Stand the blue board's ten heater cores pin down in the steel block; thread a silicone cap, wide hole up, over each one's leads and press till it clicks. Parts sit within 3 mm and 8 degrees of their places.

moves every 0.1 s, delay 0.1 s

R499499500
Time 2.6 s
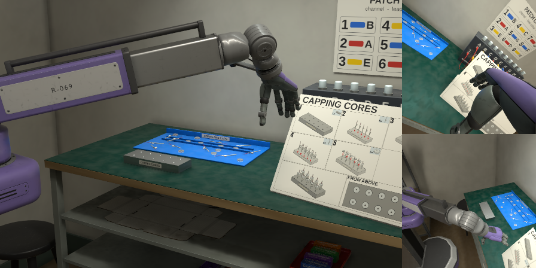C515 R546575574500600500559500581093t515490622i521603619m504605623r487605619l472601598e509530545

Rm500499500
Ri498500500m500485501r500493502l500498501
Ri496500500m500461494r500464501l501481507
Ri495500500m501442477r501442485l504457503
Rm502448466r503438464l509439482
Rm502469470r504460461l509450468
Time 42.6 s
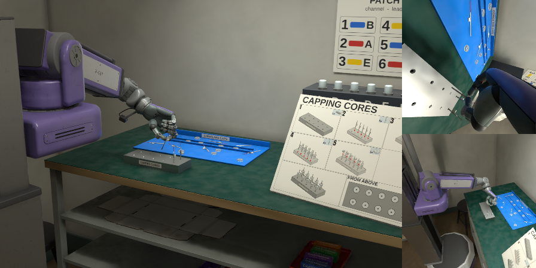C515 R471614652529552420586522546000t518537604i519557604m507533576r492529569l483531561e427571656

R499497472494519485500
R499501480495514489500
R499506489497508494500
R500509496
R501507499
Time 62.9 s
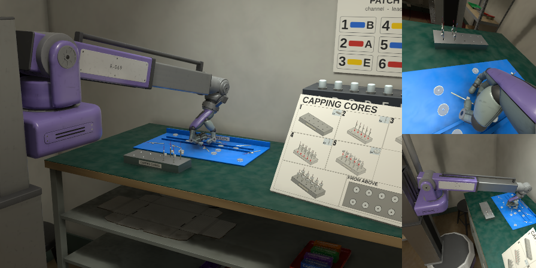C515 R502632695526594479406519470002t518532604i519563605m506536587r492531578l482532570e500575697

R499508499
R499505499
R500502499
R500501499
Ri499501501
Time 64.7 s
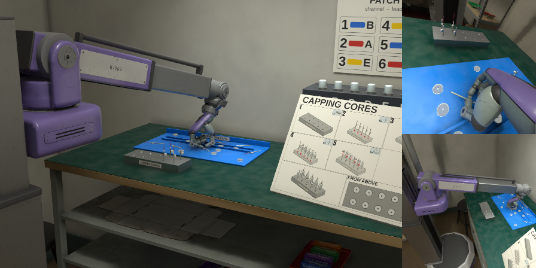C515 R502635694526594479406519470000t518536604i519557603m506534582r492530574l483531565e499577697

R500497499i500498499r500499496l501500498
R500497499t500502498r500500497
R500497499l500501501
R500496499
R500495499
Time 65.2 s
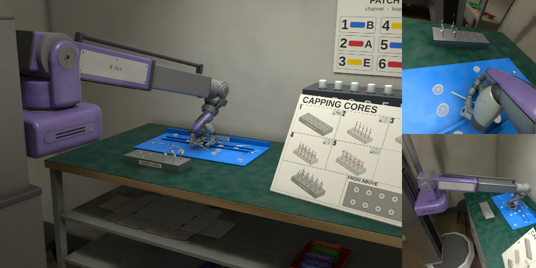C515 R502634694526594479406519470000t518537604i519557603m507533579r492529570l483531563e499576697

R500494499
R500494499
hold
hold
R500498499
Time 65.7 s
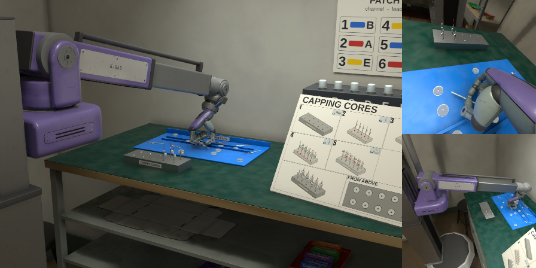C515 R502632694526594479406519470000t518537604i519557603m507533579r492530570l483531563e499574697

hold
hold
R500497499500501500500
R499494498
R497494496502504497500
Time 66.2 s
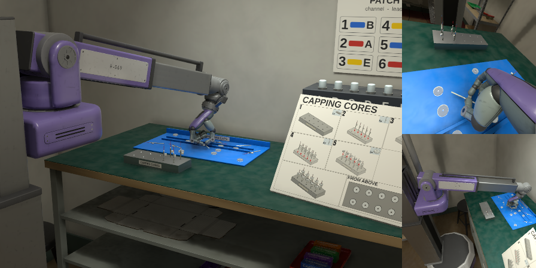C515 R502631694525594479406519471000t518537604i519557603m507533579r492530570l483531563e500573697

R495495494503509493500
R491495489505515488500
R488494485507519484500
R486494483508522481500
R485494482509525480500
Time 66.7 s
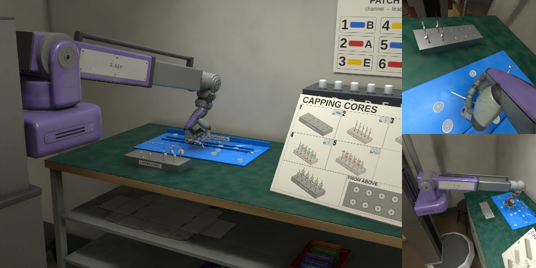C515 R498628689542588478410543501000t518537604i519557603m507533579r492530570l483531563e488567683

R485493482509525480500
R485493482509525480500
R485494483509524480500
R485494482509524480500i501497498
R486493482509525480500t500502498i501496498m500500499l501500500
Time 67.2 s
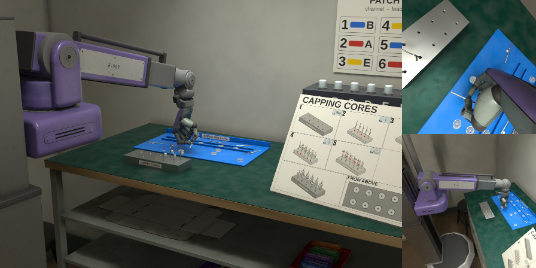C515 R490625679560573467443568546000t518537604i519557603m507533579r492530570l483531563e465563666

R485493482509525480500m500500498r500500497
R485493483508525480500l501500499
R485494483508525480500i500497499m500500498
R485494482509525480500
R485494482509525480500
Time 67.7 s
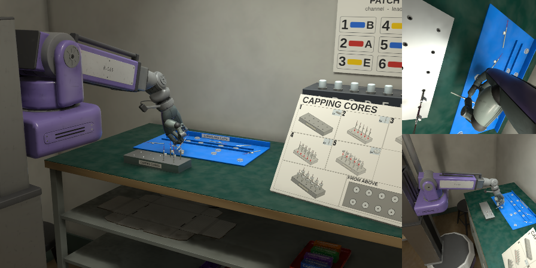C515 R482621670564556447497570571000t518537604i519557604m507533576r492530569l483531561e444564656

R485493482508525480500
R485493482508525480500t500503499i501497498
R485494482508525480500
R488495486507521483500i500498499
R495498493t500502500
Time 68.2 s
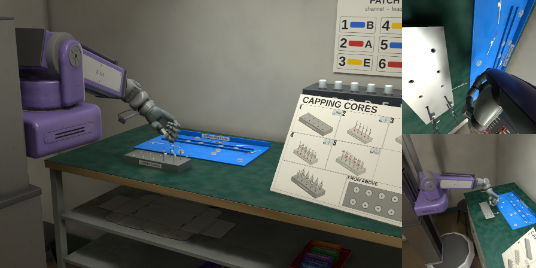C515 R474617660554544428551551569000t518540602i520553602m507533576r492529569l483531561e428570655

R499499498501503498500i500498500
Ri500498499
hold
R501500501500499501500m500500501r499500499l501500501
R504500506501497503500t500498501i500502501m500501503r499500502l500500503
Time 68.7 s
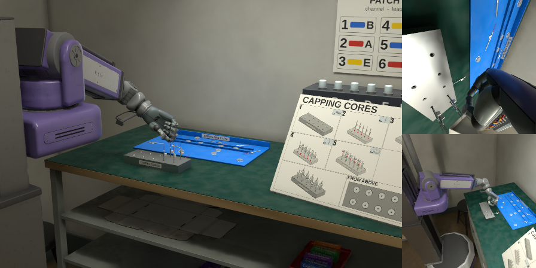C515 R474617660553543427554549569000t518540603i520553602m507533576r492529569l483531561e428570655

R507501510501494507500t500495501i499508502m500502505r499500503l500500505
R509504512502489514500t500493501i499510503m500502506r500501503
R512505511503485519500t500494501i499508502m500502505r500501503
R514506509504482523500t500496500i499504501r500501503l500501502
R515506508504480525500m500501503r500501503l500501502
